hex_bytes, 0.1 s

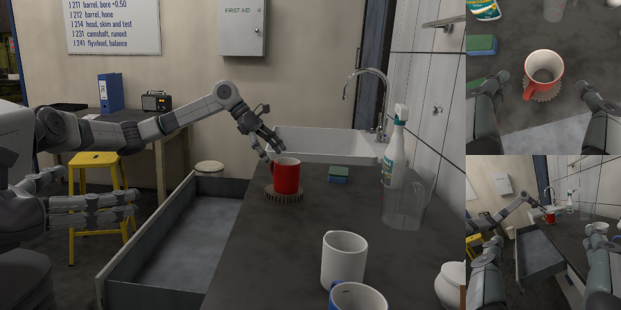R -199 185 452, 49 7 87, 86 12 -49, 126, tips 0 -75 146, 12 74 147, -12 74 147. L 125 299 1016, 62 73 -30, -44 0 -90, 106, tips 0 62 146, 12 -61 147, -12 -61 147. Camera 1293, 0 29 96, 100 -1 0

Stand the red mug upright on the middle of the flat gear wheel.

80080080180080080000080080080080080080080080080082C80770680080080027D800800800800800800800800800
